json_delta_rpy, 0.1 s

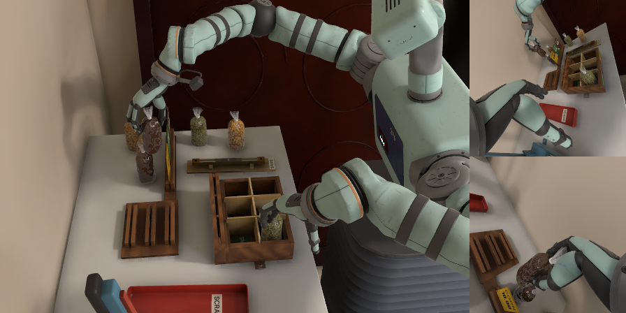R 656 -109 220, 1 -1 -100, 94 34 1, 34, tips 13 15 105, 18 62 105, 4 61 106. L 396 267 250, 1 0 -100, -71 71 -1, 81, tips 13 10 103, 18 -89 104, 3 -89 106. Base. Camera 545 837 923, -7 -76 -65, -100 9 0

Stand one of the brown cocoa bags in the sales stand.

{"right": {"position": {"x": -19.4, "y": 12.6, "z": -2.7}, "rotation": {"roll": -0.3, "pitch": 0.0, "yaw": 2.8}, "grip": 0.39}}
